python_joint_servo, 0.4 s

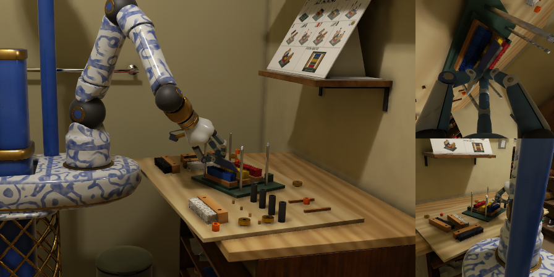R joints 34 17 -22 127 72 54 -131, 432 -217 117, 66 26 -70, 65 26 71, 1, tips 0 -15 145, 5 2 146, -6 2 146. Torso joints 518. Base. Camera 25 -1562 445, 26 95 -20, 97 -26 3
arm.servo_j([0.601, 0.299, -0.381, 2.223, 1.264, 0.935, -2.293])
arm.gripper.move(0.001)
arm.move_thumb(0.000, -0.015, 0.145)
arm.move_index(0.005, 0.002, 0.146)
arm.move_middle(-0.006, 0.002, 0.146)
torso.move(0.518)
base.move(0.000, 0.000, 0.000)

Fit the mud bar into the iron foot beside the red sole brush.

arm.servo_j([0.345, 0.233, -0.435, 2.063, 0.736, 0.811, -1.553])
arm.gripper.move(0.005)
arm.move_thumb(0.000, -0.007, 0.140)
arm.move_index(-0.012, -0.007, 0.134)
arm.move_middle(0.010, -0.005, 0.135)
